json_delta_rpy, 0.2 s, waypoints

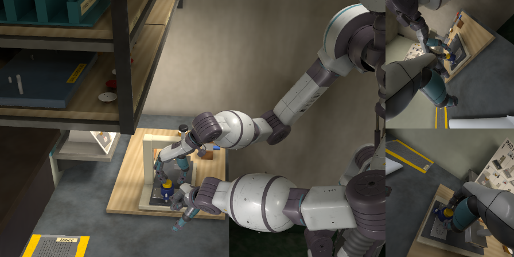R 699 -79 136, 0 -2 -100, 94 -33 1, 37, tips 21 29 153, 30 87 155, 6 87 155. L 717 135 150, 49 -12 -86, 6 99 -10, 43, tips 21 -15 153, 21 -102 155, 8 -55 93. Base. Camera 864 1218 1137, -15 -84 -52, -99 17 2

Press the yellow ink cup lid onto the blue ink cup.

{"right": {"position": {"x": -7.8, "y": 2.5, "z": -8.0}, "rotation": {"roll": 0.7, "pitch": 0.1, "yaw": 0.0}, "thumb": {"thumb_x": -0.2, "thumb_y": 0.6, "thumb_z": 0.1}, "index": {"index_x": 0.0, "index_y": -0.2, "index_z": 0.0}, "middle": {"middle_x": 0.1, "middle_y": -0.6, "middle_z": -0.1}}, "left": {"position": {"x": 0.3, "y": -0.1, "z": 1.0}, "rotation": {"roll": 0.0, "pitch": -0.1, "yaw": 0.0}, "thumb": {"thumb_x": 0.3, "thumb_y": 0.0, "thumb_z": 0.0}, "index": {"index_x": 0.0, "index_y": -0.2, "index_z": 0.0}, "middle": {"middle_x": 0.0, "middle_y": 0.0, "middle_z": 0.1}}, "base": {"forward": 0.1, "left": -0.2, "turn_left": 0.0}}
